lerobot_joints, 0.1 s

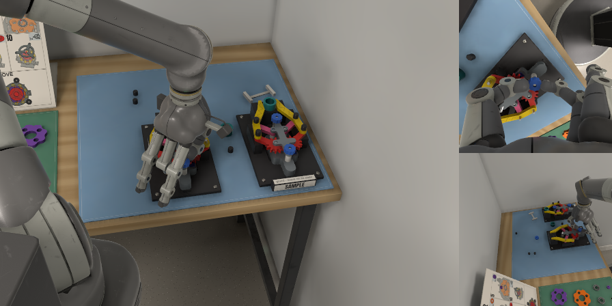R joints -44 58 -74 123 46 74 117, 473 -100 862, -5 3 -100, -90 43 5, 19, tips 0 -23 157, 30 104 173, 0 19 159, -30 101 174. Torso joints 734. Base. Camera -263 -258 1658, 70 6 -71, 14 -99 5
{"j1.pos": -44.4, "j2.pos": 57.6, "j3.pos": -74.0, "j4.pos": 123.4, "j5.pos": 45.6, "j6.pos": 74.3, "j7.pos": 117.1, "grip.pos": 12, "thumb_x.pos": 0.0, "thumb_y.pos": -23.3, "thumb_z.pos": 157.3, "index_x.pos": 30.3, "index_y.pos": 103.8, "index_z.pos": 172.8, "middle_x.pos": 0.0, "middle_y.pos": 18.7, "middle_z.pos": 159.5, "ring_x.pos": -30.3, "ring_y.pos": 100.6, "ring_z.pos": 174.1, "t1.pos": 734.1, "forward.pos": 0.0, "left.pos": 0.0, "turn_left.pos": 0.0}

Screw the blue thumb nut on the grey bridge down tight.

{"j1.pos": -44.9, "j2.pos": 60.7, "j3.pos": -76.1, "j4.pos": 123.7, "j5.pos": 47.4, "j6.pos": 78.3, "j7.pos": 128.9, "grip.pos": 3, "thumb_x.pos": 0.0, "thumb_y.pos": -20.3, "thumb_z.pos": 156.3, "index_x.pos": 30.3, "index_y.pos": 103.7, "index_z.pos": 172.9, "middle_x.pos": 0.0, "middle_y.pos": 13.7, "middle_z.pos": 157.5, "ring_x.pos": -30.3, "ring_y.pos": 99.8, "ring_z.pos": 174.5, "t1.pos": 734.1, "forward.pos": -0.1, "left.pos": 0.0, "turn_left.pos": 0.0}
